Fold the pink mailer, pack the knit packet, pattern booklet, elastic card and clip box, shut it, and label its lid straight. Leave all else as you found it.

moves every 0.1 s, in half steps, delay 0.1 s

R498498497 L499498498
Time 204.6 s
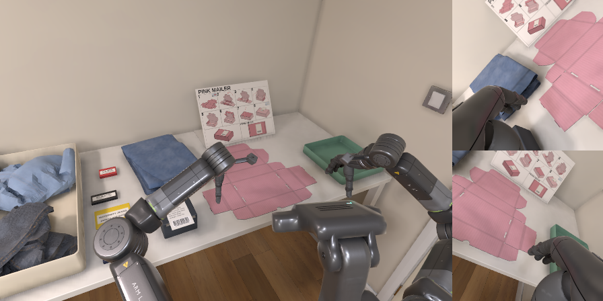C534 R602644423500600500474500597096t515488623i521606624m504606625r487607622l472604602e668638370 L500653419500600500526500404096t515512623i521394624m504394625r487393622l472396602e450635348

R498492497 L498492497
R499480496e496492501 L499480496e508500501
R501466494503500500500e494480499 L500464493503500500500e512494499
R500452493e494466495 L500452493e518484497
R500446493e492458496 L498446494e519474496
R498442497e489454498 L500442497e521468495
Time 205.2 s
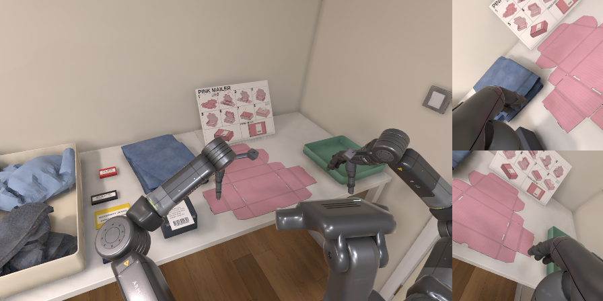C534 R603639423500600501474499597096t515488623i521606624m504606625r487607622l472604602e667635369 L500648419500600501526501404096t515512623i521394624m504394625r487393622l472396602e452633348

R499450498e492456496 L499450498e520468493
R499454498e494456492 L499456498e516466491
R498452497e496454491 L499454498e515464490
R498452497e494454492 L498454497e515462490
R497452500e496452491 L499454498e515462490
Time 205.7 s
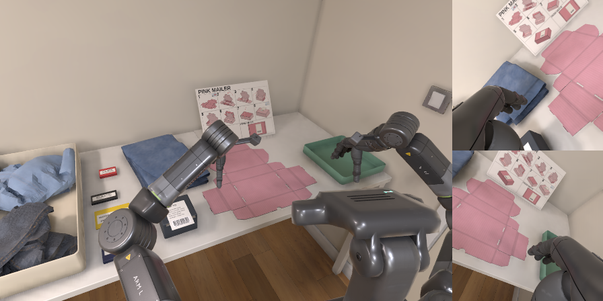C534 R603626422500600501474499597096t515488623i521606624m504606625r487607622l472604602e666623368 L500635419500600501526501404096t515512623i521394624m504394625r487393622l472396602e456625346

R497452500e496450491 L499454498e516460491
R499454498e496450491 L499452498e516460491
R499450498e495450493 L497450500e514460492
R499456498e495456493 L497456500e513464494
R496458498e497458495 L499460498e513468494
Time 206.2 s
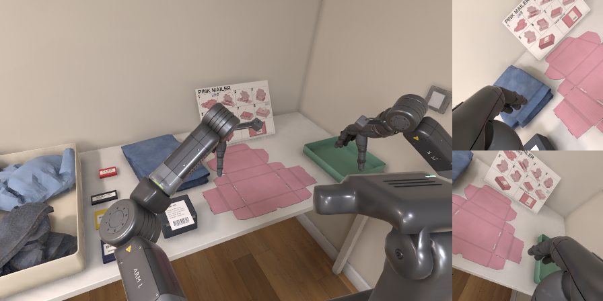C534 R603615422500600501474499597096t515488623i521606624m504606625r487607622l472604602e665611366 L500624419500600501526501404096t515512623i521394624m504394625r487393622l472396602e460615344

R497460500e497458495 L499462498e513468494
R499456498e497456495 L499458498e514466495
R499458498e497458495 L498458497e514468495
R499456498e495456496 L496456498e515466497
R497458500499500498500e497454495 L497458500499500498500e515468497
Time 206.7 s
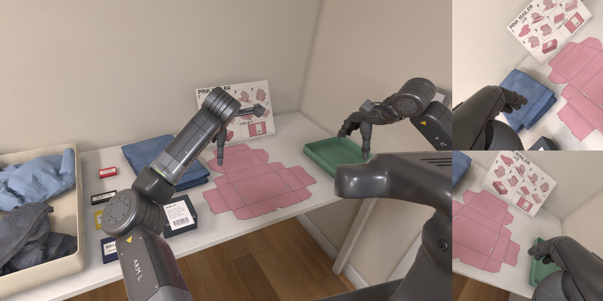C534 R603605423500600501474499597096t515488623i521606624m504606625r487607622l472604602e664601364 L500614419500600501526501404096t515512623i521394624m504394625r487393622l472396602e463607343

R497466500e499460496 L497468500e516476498
R497478500e499472496 L499482498e514490500
Re500490497 Le511502502
hold
hold
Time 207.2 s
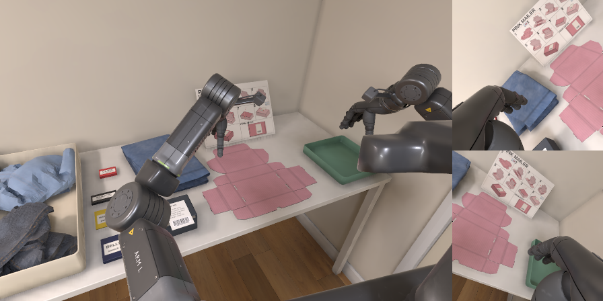C534 R602599423500600500474500597096t515488623i521606624m504606625r487607622l472604602e664593363 L500608419500600500526500404096t515512623i521394624m504394625r487393622l472396602e466602342

hold
hold
L498496497
B503498501
B509492503
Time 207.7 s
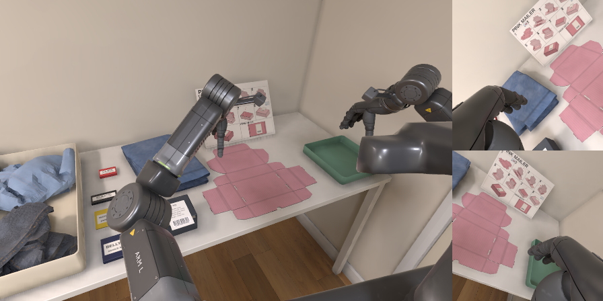C534 R602599423500600500474500597096t515488623i521606624m504606625r487607622l472604602e664593363 L500608419500600500526500404096t515512623i521394624m504394625r487393622l472396602e466603342

B517484507
B525477510
R506504508498500501500 B533471512
B539465514
B544460517
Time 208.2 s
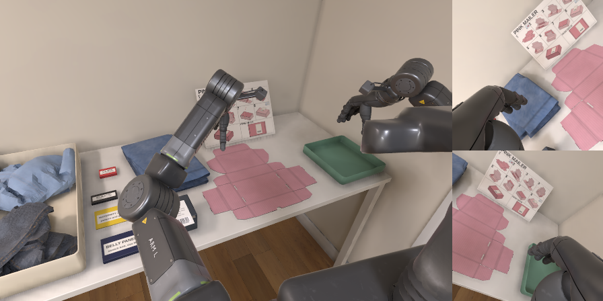C534 R604598436500600500471500596096t515488623i521606624m504606625r487607622l472604602e667593378 L502608429500600500529500404096t515512623i521394624m504394625r487393622l472396602e471603352

B548457519
B551456519
B551455519
B551455520
B549456519
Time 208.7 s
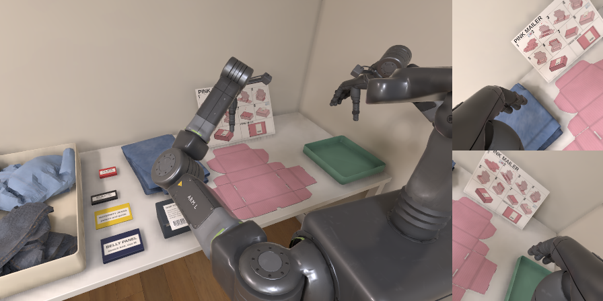C534 R609599470500600500465500594096t515488623i521606624m504606625r487607622l472604602e675593416 L507608457500600500535500406096t515512623i521394624m504394625r487393622l472396602e481603376

B546459517
B542463516
B536468514
B529474511
B522480508
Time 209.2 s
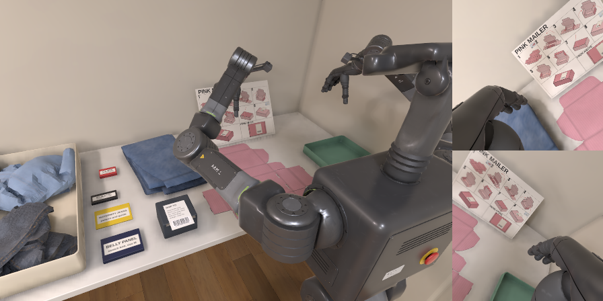C534 R610599501500600499459501591096t515488623i521606624m504606625r487607622l472604602e680593451 L510608481500600500541500409096t515512623i521394624m504394625r487393622l472396602e488603399

B514488506
hold
hold
hold
hold
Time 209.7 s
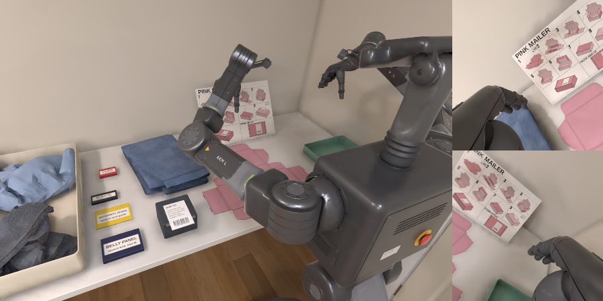C534 R610599509500600500458500591096t515488623i521606624m504606625r487607622l472604602e681593461 L510608488500600500543500410096t515512623i521394624m504394625r487393622l472396602e489603405

hold
hold
hold
hold
hold
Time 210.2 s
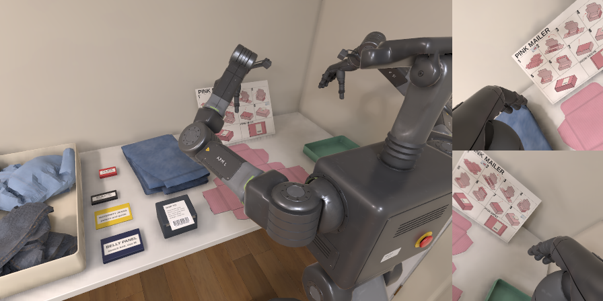C534 R610599510500600499458500591096t515488623i521606624m504606625r487607622l472604602e681593461 L510608488500600500543500410096t515512623i521394624m504394625r487393622l472396602e490603406

hold
hold
hold
Li499500500m500507500r500502500
Li497500500m500533494r500520501l501508504
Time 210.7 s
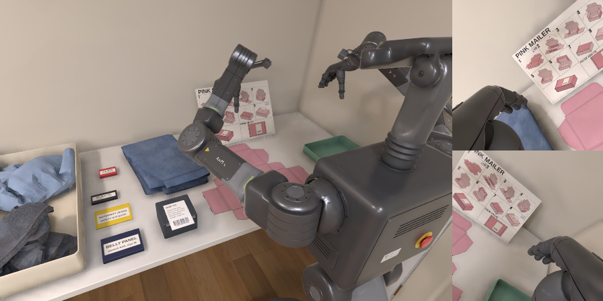C534 R610599509500600500458500591096t515488623i521606624m504606625r487607622l472604602e681593461 L510608488500600500543500410096t515512623i521394624m504394625r487393622l472396602e490603406

Li495500500m501556473r501552487l503537506
Li495500500m502551457r502563457l507561486
Lm502529460r502543447l506555457
Lr502515460l504527453
Lm501503491r501501486l501504471
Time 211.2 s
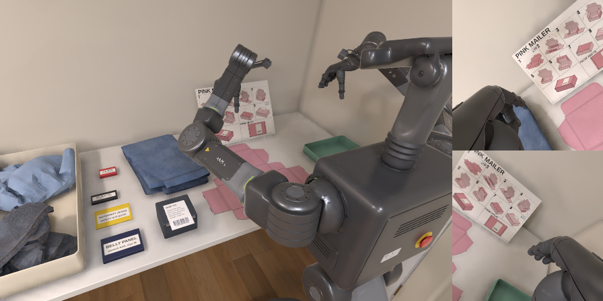C534 R610599509500600500458500591096t515488623i521606624m504606625r487607622l472604602e681593461 L510608488500600500543500410072t515512623i515395624m506455586r489459584l478457590e490603406

Lm500500495r500500498l500499493
Lm500500496r500500497l501500497
Lr500500498
Lm500500499r500500498
Ri499500500m500496500 Lr500500499
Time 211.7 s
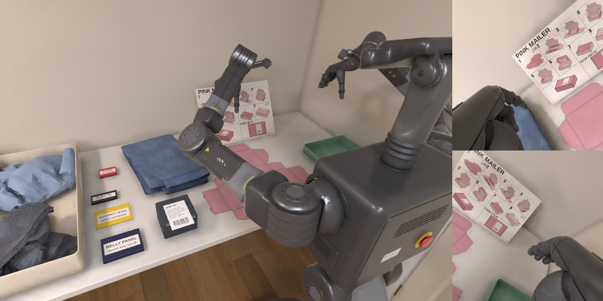C534 R610599509500600500458500591096t515488623i521606624m504606625r487607622l472604602e681593461 L510608488500600500543500410072t515512623i515395624m506457574r490460567l479461560e490603406

Ri497500500m500476497r500484501l500495502
Ri496500500m501449480r500456492l502471507
Ri495500500m502445456r502438465l506442491
Rm502465456r503452448l507441463
Rm501487473r503478457l505466455
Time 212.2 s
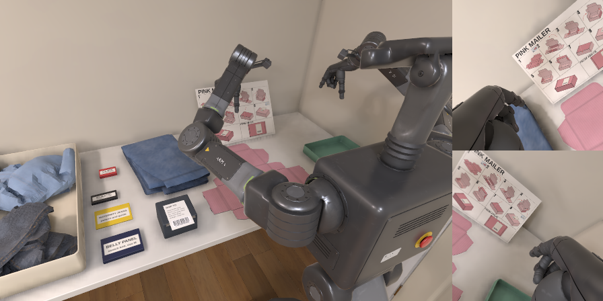C534 R610599509500600500458500591074t515488623i516605624m505549595r488550602l475558604e681593461 L510608488500600500543500410072t515512623i515395624m506457574r490460567l479461560e490603406

Rl501493468
Rm500499495r500500495l500501489
Rr500500496l501500495
hold
Rl500500498
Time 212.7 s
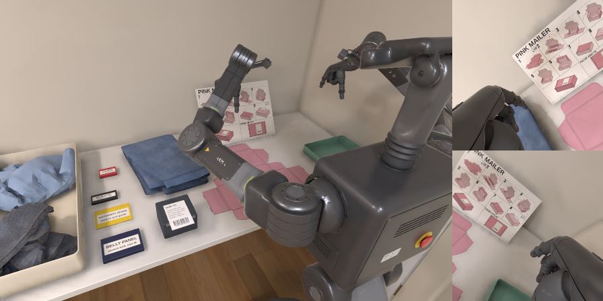C534 R610599509500600500458500591072t515488623i515605624m506544575r490540568l479539562e681593461 L510608488500600500543500410072t515512623i515395624m506457574r490460567l479461560e490603406

Rl500500499
R497498495498500501500
R491502491496498505500
R484504487494496509500
R478506483492496513500e503502498
R474508477488494518500e505502497
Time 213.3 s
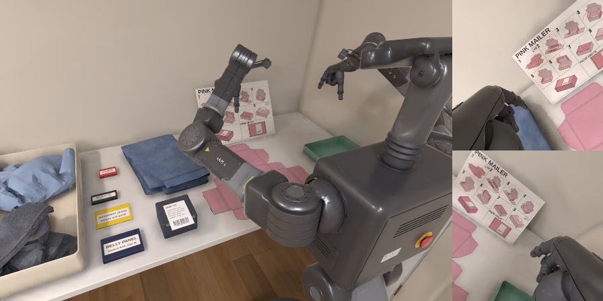C534 R608600508496600497456501590072t515488623i515605624m506544575r490540566l479539560e681594461 L510608488500600500543500410072t515512623i515395624m506457574r490460567l479461560e490603406

R468510472485494520500e513506494
R463510465481492526500e513512494
R458506461476494529500e511512495
R453500455473494534500e510510493
R453502448468494538500e511510492
